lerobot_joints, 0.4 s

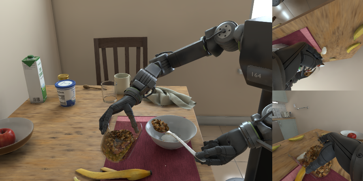R joints 31 56 -36 110 -150 41 -93, 601 -235 138, 44 58 -69, 88 -42 21, 81, tips 12 -14 102, 18 87 104, 3 86 105, -10 84 102, -23 77 91. L joints 90 40 -110 118 16 -36 -76, 552 11 160, 88 -47 8, 11 36 93, 0, tips 13 -34 104, 20 -41 105, 6 -44 104, -9 -36 47, -18 -35 43. Torso joints 636. Camera 970 274 539, -60 -70 -40, -75 66 -2
{"right_j1.pos": 31.0, "right_j2.pos": 56.4, "right_j3.pos": -36.0, "right_j4.pos": 109.8, "right_j5.pos": -150.2, "right_j6.pos": 40.8, "right_j7.pos": -93.5, "right_grip.pos": 100, "right_thumb_x.pos": 12.1, "right_thumb_y.pos": -14.2, "right_thumb_z.pos": 101.8, "right_index_x.pos": 17.7, "right_index_y.pos": 87.4, "right_index_z.pos": 104.3, "right_middle_x.pos": 3.1, "right_middle_y.pos": 86.4, "right_middle_z.pos": 105.3, "right_ring_x.pos": -10.4, "right_ring_y.pos": 84.3, "right_ring_z.pos": 102.1, "right_little_x.pos": -23.0, "right_little_y.pos": 77.2, "right_little_z.pos": 90.9, "left_j1.pos": 89.7, "left_j2.pos": 40.0, "left_j3.pos": -109.8, "left_j4.pos": 118.4, "left_j5.pos": 16.4, "left_j6.pos": -36.0, "left_j7.pos": -76.3, "left_grip.pos": 0, "left_thumb_x.pos": 12.9, "left_thumb_y.pos": -33.8, "left_thumb_z.pos": 104.2, "left_index_x.pos": 19.6, "left_index_y.pos": -41.2, "left_index_z.pos": 104.8, "left_middle_x.pos": 5.5, "left_middle_y.pos": -43.7, "left_middle_z.pos": 104.2, "left_ring_x.pos": -8.6, "left_ring_y.pos": -35.8, "left_ring_z.pos": 46.8, "left_little_x.pos": -18.3, "left_little_y.pos": -35.0, "left_little_z.pos": 42.6, "t1.pos": 635.8}

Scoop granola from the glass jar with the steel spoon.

{"right_j1.pos": 28.3, "right_j2.pos": 51.2, "right_j3.pos": -29.2, "right_j4.pos": 96.1, "right_j5.pos": -152.5, "right_j6.pos": 31.1, "right_j7.pos": -85.6, "right_grip.pos": 91, "right_thumb_x.pos": 12.6, "right_thumb_y.pos": 6.9, "right_thumb_z.pos": 105.8, "right_index_x.pos": 17.7, "right_index_y.pos": 69.4, "right_index_z.pos": 107.3, "right_middle_x.pos": 3.5, "right_middle_y.pos": 76.3, "right_middle_z.pos": 105.4, "right_ring_x.pos": -10.8, "right_ring_y.pos": 81.4, "right_ring_z.pos": 102.4, "right_little_x.pos": -23.2, "right_little_y.pos": 78.4, "right_little_z.pos": 90.2, "left_j1.pos": 86.9, "left_j2.pos": 37.9, "left_j3.pos": -109.8, "left_j4.pos": 121.4, "left_j5.pos": 12.2, "left_j6.pos": -36.3, "left_j7.pos": -77.1, "left_grip.pos": 0, "left_thumb_x.pos": 22.1, "left_thumb_y.pos": -72.6, "left_thumb_z.pos": 77.2, "left_index_x.pos": 13.6, "left_index_y.pos": -21.0, "left_index_z.pos": 92.7, "left_middle_x.pos": 3.4, "left_middle_y.pos": -26.5, "left_middle_z.pos": 92.0, "left_ring_x.pos": -8.7, "left_ring_y.pos": -36.0, "left_ring_z.pos": 46.5, "left_little_x.pos": -18.0, "left_little_y.pos": -35.0, "left_little_z.pos": 42.6, "t1.pos": 636.0}
